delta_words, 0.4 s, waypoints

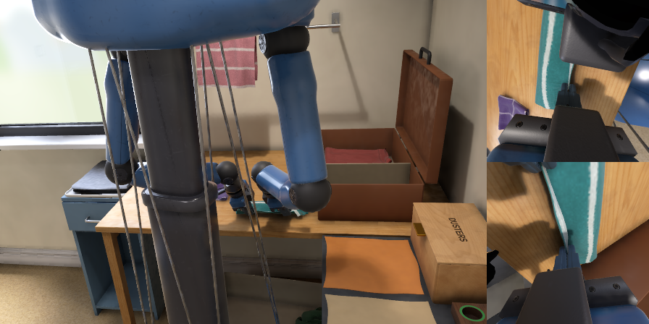R 95 727 1285, 33 85 40, 15 -47 87, 5. L -35 728 1306, 26 87 42, -14 47 -87, 3. Base. Camera 1516, -3 38 92, 100 8 0

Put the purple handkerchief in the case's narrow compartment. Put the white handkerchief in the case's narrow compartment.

R left 1 up 2 near 2 tipnear 1 open 15 L up 1 near 2 tipnear 1 open 17 B500500500
